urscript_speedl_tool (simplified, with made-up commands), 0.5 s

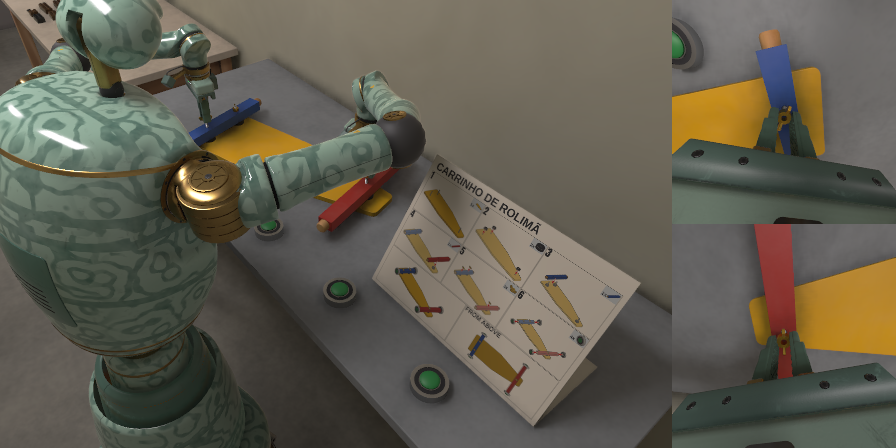R 79 756 1030, 0 100 0, -88 0 48, 16. L -358 757 1283, 0 100 0, -48 0 88, 16. Base. Camera 1648, 0 67 74, 100 -1 0

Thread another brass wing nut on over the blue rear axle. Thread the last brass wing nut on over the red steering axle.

right: speedl(in_tool([-0.001, -0.001, 0.024, 0.00, 0.00, 0.00]), a=5)
right: rq_move(255)
left: speedl(in_tool([0.000, 0.001, 0.025, 0.00, 0.00, 0.00]), a=5)
left: rq_move(255)
set_base([0.000, 0.000, 0.000])
